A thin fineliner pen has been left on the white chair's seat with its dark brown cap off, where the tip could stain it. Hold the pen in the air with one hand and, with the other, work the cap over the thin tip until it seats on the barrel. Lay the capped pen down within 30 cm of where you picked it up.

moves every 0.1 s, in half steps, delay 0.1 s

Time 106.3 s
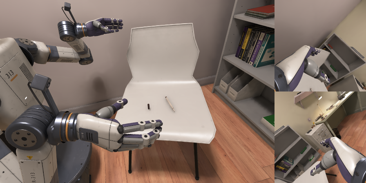C538 R490560308571528565568500426096t515488623i521606624m504606625r487607622l472604602e410623277 L465539429593516467466505406096t515512623i521394624m504394625r487393622l472396602e396592477

hold
Lm500502500
Li498500500m500519499r500511501l500502501
Li496500500m500544485r500542494l502524507
Li495500500m501555462r502563467l506554496
Lm502540456r503550448l507561468
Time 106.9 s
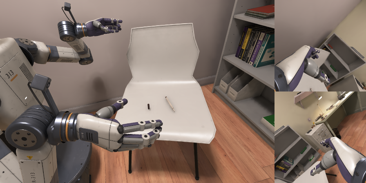C538 R490560308571528565568500426096t515488623i521606624m504606625r487607622l472604602e410623277 L465539429593516467466505406085t515512623i518395624m504428617r487423620l473411608e396592477

Li498500500l505538455
Lm501504488l501511465
Lm501501494l500500486
Lm500500495r500500495l501500495
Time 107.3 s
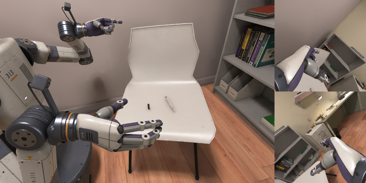C538 R490560308571528565568500426096t515488623i521606624m504606625r487607622l472604602e410623277 L465539429593516467466505406071t515512623i515395624m506456579r490460571l478462564e396592477

Rm500498500 Ll501499497
Ri498500500m500481499r500489501l500498501 Lr500500498l501500498
Ri496500500m500456485r500458494l502476507 Lr500500499l500499499
Ri495500500m502445462r502437467l506446496
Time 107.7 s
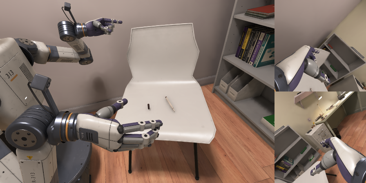C538 R490560308571528565568500426096t515488623i520606624m504594625r487599622l472602603e410623277 L465539429593516467466505406072t515512623i515395624m506456574r490460567l479462560e396592477

Rm502459456r503450448l507439468 Ll500499499
Ri498500500m502483469l505462455
Rl501489465
Rm500499494l500500486
